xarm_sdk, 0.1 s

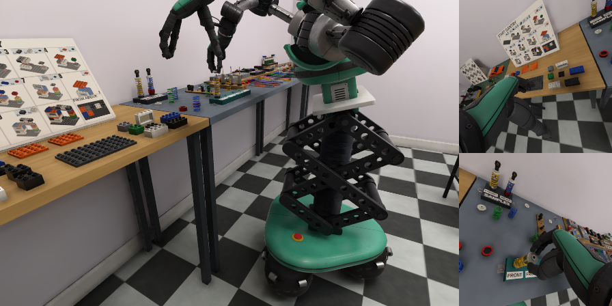R 466 9 936, 0 0 -100, 77 -64 0, 23, tips 15 27 124, 23 65 125, 7 66 125, -10 41 60, -22 41 54. L 361 431 1021, -1 -1 -100, -98 -19 1, 96, tips 15 12 123, 21 -106 124, 4 -106 125, -13 -107 122, -28 -104 102. Base. Camera 90 1010 1042, 28 -87 -41, -95 -30 -3
right.set_servo_cartesian([465.7, 8.9, 935.6, 179.7, 0.0, 50.0])
right.set_gripper_position(203)
right.move_thumb(14.8, 27.5, 123.9)
right.move_index(23.5, 65.1, 125.1)
right.move_middle(6.6, 65.8, 124.7)
right.move_ring(-9.6, 41.0, 60.1)
right.move_little(-21.7, 40.5, 54.1)
left.set_servo_cartesian([361.5, 431.5, 1021.1, 179.2, -0.4, -78.8])
left.set_gripper_position(850)
left.move_thumb(15.1, 12.0, 123.1)
left.move_index(21.1, -105.7, 124.2)
left.move_middle(4.0, -106.2, 125.3)
left.move_ring(-12.5, -106.9, 121.6)
left.move_little(-28.1, -104.4, 102.2)
base.move(0.0, 0.0, 0.0)

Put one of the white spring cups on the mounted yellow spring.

right.set_servo_cartesian([466.2, 9.1, 932.3, 178.8, -0.9, 50.1])
right.set_gripper_position(71)
right.move_thumb(14.9, 30.9, 122.9)
right.move_index(23.0, 64.0, 124.4)
right.move_middle(6.6, 64.2, 124.1)
right.move_ring(-9.7, 41.0, 60.0)
right.move_little(-21.5, 40.6, 53.9)
left.set_servo_cartesian([361.5, 431.5, 1021.0, 179.2, -0.4, -78.8])
base.move(-0.1, 0.0, 0.0)
